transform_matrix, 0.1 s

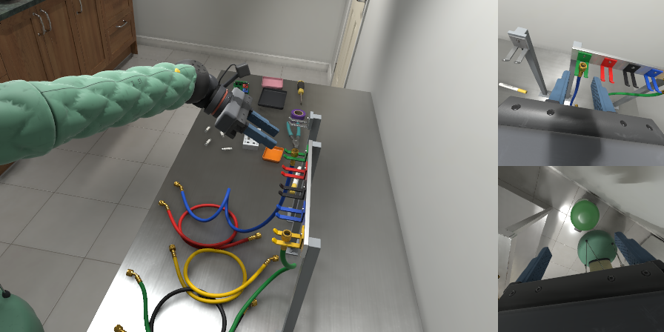R 636 78 213, 0 0 -100, 0 -100 0, 110. L 512 902 367, 58 66 -48, 75 -66 0, 38. Camera 1024 476 818, -63 46 -63, 53 84 9
right matrix: 1.000 0.000 -0.003 0.636 0.000 -1.000 -0.002 0.078 -0.003 0.002 -1.000 0.213; gripper: 0.110
left matrix: 0.319 0.752 0.576 0.512 0.362 -0.659 0.659 0.902 0.876 -0.002 -0.483 0.367; gripper: 0.038

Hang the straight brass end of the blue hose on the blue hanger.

right matrix: 1.000 0.000 -0.001 0.636 0.000 -1.000 -0.001 0.078 -0.001 0.001 -1.000 0.214
left matrix: 0.307 0.758 0.576 0.517 0.361 -0.653 0.666 0.904 0.881 0.004 -0.474 0.369
